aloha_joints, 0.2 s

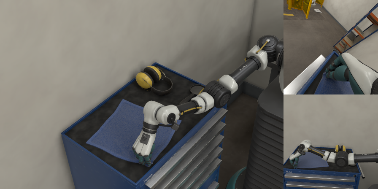R joints 71 11 39 18 -73 -21, 724 -324 19, 0 0 -100, 98 21 0, 0, tips 15 38 126, 24 50 126, 4 49 127, -10 40 60, -21 40 54. Torso joints 327. Camera 1524 428 1345, -55 -52 -66, -65 75 -5
[1.246, 0.201, 0.679, 0.308, -1.279, -0.371, 0.00, 0.015, 0.038, 0.126, 0.024, 0.050, 0.126, 0.004, 0.049, 0.127, -0.010, 0.040, 0.060, -0.021, 0.040, 0.054, 0.327]

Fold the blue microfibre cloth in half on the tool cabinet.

[1.247, 0.200, 0.676, 0.308, -1.279, -0.371, 0.00, 0.017, 0.061, 0.119, 0.021, 0.042, 0.122, 0.006, 0.040, 0.121, -0.010, 0.041, 0.057, -0.021, 0.040, 0.052, 0.327]
